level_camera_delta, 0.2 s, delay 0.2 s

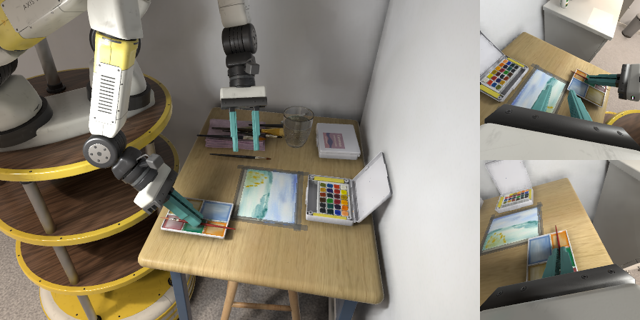R -105 630 590, 69 71 -14, -20 0 -98, 5. L 15 514 722, 6 79 -61, -100 0 -9, 40. Camera 665, 0 61 79, 100 0 0

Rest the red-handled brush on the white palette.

R500500501500500500513 L500500500
